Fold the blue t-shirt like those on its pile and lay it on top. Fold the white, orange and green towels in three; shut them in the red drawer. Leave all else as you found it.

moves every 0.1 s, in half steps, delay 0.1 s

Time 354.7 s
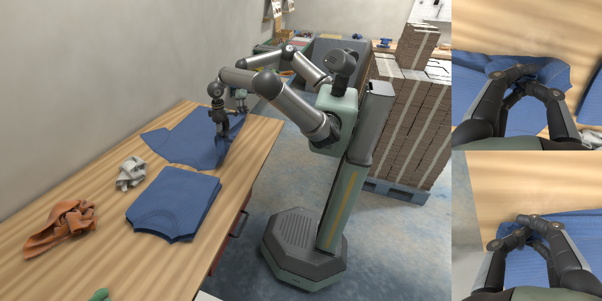C533 R537676634521596484466492406000t500501640i523493640m500517649r477498642e597587642 L502661530515599502472506404000t500495638i523506641m500481650r477505641e542577472

Lr500505498
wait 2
Lt500484489
L504498498
R507498498 L507498498 B502500500
R510498497 L510498497i500503499 B503500500
R510500497 L511498496m500531487r500505497 B505500500
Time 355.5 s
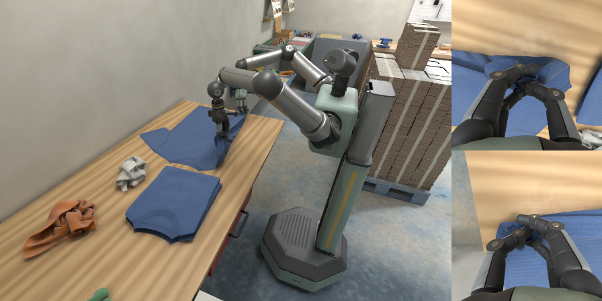C533 R538676633521596484466492406000t500501640i523493640m500517649r477498642e597587643 L502661529515599502472506404000t500495639i523507641m500481650r477505642e541577472

R511500496 L512500494 B506500500
R515498494 L515498494 B507500500
R519498492 L518498494 B508500500
R521498493 L519498492 B509500500
